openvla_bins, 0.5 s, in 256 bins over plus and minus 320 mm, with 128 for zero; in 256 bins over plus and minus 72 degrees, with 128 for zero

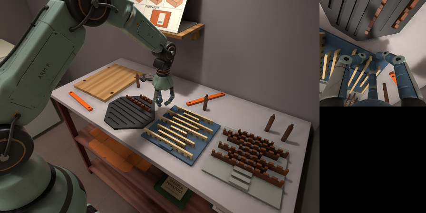R 12 -20 876, -1 79 61, 65 -46 61, 18, tips 0 -17 147, 15 9 146, -14 8 146. Camera 1455, -3 -78 -63

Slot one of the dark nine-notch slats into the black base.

164 152 95 129 126 125 32 128 128 128 128 128 128 128 128 128
